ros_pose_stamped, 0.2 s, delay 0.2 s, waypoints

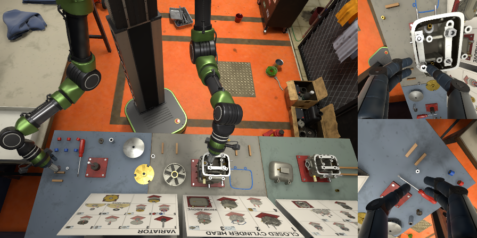R 324 -619 130, 0 0 -100, -94 -33 0, 25, tips 0 -22 145, 12 20 147, -12 20 147. L 626 3 252, 0 1 -100, 71 -70 0, 27, tips 0 26 147, 12 -18 147, -12 -18 147. Base. Camera 740 -252 1080, -34 23 -91, 48 88 4
right_pose: {position: {x: 0.3235, y: -0.6190, z: 0.1301}, orientation: {x: -0.815, y: 0.579, z: 0.000, w: 0.001}}
right_gripper: {position: 0.0252}
right_thumb: {thumb_x: 0.0000, thumb_y: -0.0218, thumb_z: 0.1455}
right_index: {index_x: 0.0115, index_y: 0.0205, index_z: 0.1466}
right_middle: {middle_x: -0.0115, middle_y: 0.0204, middle_z: 0.1467}
left_pose: {position: {x: 0.6263, y: 0.0030, z: 0.2525}, orientation: {x: -0.923, y: -0.386, z: -0.003, w: 0.002}}
left_gripper: {position: 0.0267}
left_thumb: {thumb_x: 0.0000, thumb_y: 0.0258, thumb_z: 0.1468}
left_index: {index_x: 0.0115, index_y: -0.0177, index_z: 0.1468}
left_middle: {middle_x: -0.0115, middle_y: -0.0182, middle_z: 0.1467}
base: {forward: 0.0000, left: 0.0000, turn_left: 0.000}

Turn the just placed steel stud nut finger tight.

right_pose: {position: {x: 0.3240, y: -0.6183, z: 0.1302}, orientation: {x: -0.815, y: 0.580, z: -0.002, w: 0.000}}
right_gripper: {position: 0.0255}
right_thumb: {thumb_x: 0.0000, thumb_y: -0.0220, thumb_z: 0.1461}
right_index: {index_x: 0.0115, index_y: 0.0208, index_z: 0.1467}
right_middle: {middle_x: -0.0115, middle_y: 0.0208, middle_z: 0.1468}
left_pose: {position: {x: 0.6160, y: 0.0016, z: 0.2512}, orientation: {x: -0.923, y: -0.385, z: -0.002, w: 0.000}}
left_gripper: {position: 0.0117}
left_thumb: {thumb_x: 0.0000, thumb_y: 0.0183, thumb_z: 0.1453}
left_index: {index_x: 0.0115, index_y: -0.0181, index_z: 0.1468}
left_middle: {middle_x: -0.0115, middle_y: -0.0177, middle_z: 0.1466}
base: {forward: 0.0000, left: 0.0002, turn_left: 0.001}
